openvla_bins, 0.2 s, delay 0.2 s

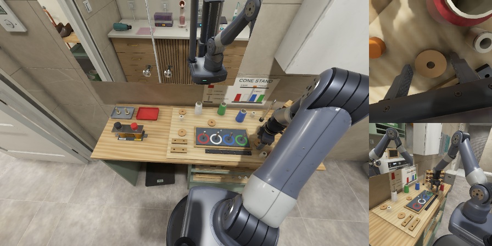R 426 110 782, 0 60 80, -39 74 -55, 66. Base. Camera 718, 0 -60 -80

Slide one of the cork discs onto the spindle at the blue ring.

128 128 128 128 128 128 98 128 128 128
